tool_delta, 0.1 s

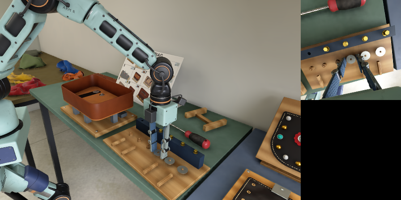R 36 439 560, 1 100 0, 67 0 -74, 38. Base. Camera 477, 1 41 91, 100 -2 0

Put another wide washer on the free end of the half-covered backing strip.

R500500500500500500491 B500500500
